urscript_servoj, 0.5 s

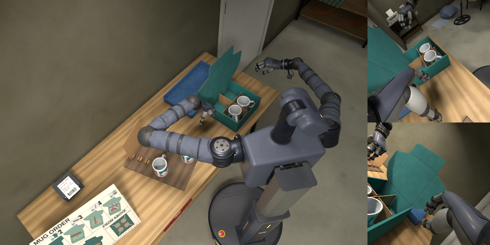R joints 59 39 -55 58 131 -54 -78, 683 -192 215, 26 51 -82, 36 74 57, 17, tips 15 31 125, 24 63 125, 6 63 125, -10 40 66, -21 39 60. L joints 85 67 -98 121 87 -52 2, 424 201 185, -17 5 -98, -59 79 15, 90, tips 15 6 125, 24 -100 126, 6 -100 126, -10 -40 66, -22 -39 60. Torso joints 760. Base. Camera -395 408 1451, 54 -5 -84, -17 -98 -6
servoj([1.0233, 0.6882, -0.9614, 1.0197, 2.2937, -0.9339, -1.3674]) # right
rq_move(210) # right
set_thumb([0.015, 0.031, 0.125]) # right
set_index([0.024, 0.063, 0.125]) # right
set_middle([0.006, 0.063, 0.125]) # right
set_ring([-0.010, 0.040, 0.066]) # right
set_little([-0.021, 0.039, 0.060]) # right
servoj([1.4835, 1.1717, -1.7063, 2.1161, 1.5208, -0.9027, 0.0308]) # left
rq_move(16) # left
set_thumb([0.015, 0.006, 0.125]) # left
set_index([0.024, -0.100, 0.126]) # left
set_middle([0.006, -0.100, 0.126]) # left
set_ring([-0.010, -0.040, 0.066]) # left
set_little([-0.022, -0.039, 0.060]) # left
set_torso([0.760])
set_base([0.000, 0.000, 0.0000])

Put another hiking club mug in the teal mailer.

servoj([1.0234, 0.6895, -0.9618, 1.0223, 2.2930, -0.9326, -1.3660]) # right
rq_move(211) # right
set_thumb([0.015, 0.030, 0.125]) # right
set_ring([-0.010, 0.040, 0.065]) # right
set_little([-0.021, 0.040, 0.060]) # right
servoj([1.4212, 1.4444, -1.6812, 2.1953, 1.7618, -0.8995, -0.6732]) # left
rq_move(15) # left
set_little([-0.021, -0.039, 0.059]) # left
set_base([0.000, 0.000, -0.0002])
